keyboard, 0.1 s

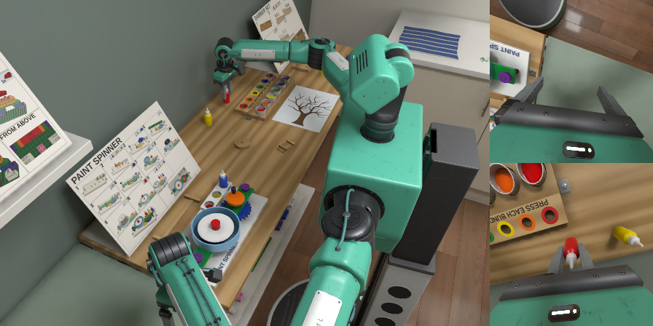R -84 970 1468, -1 100 0, -53 0 -85, 28. L -155 914 486, 0 100 0, -31 0 -95, 110. Base. Camera 1050, 0 68 73, 100 0 0

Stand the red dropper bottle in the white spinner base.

R> a1 r20 s11 x6
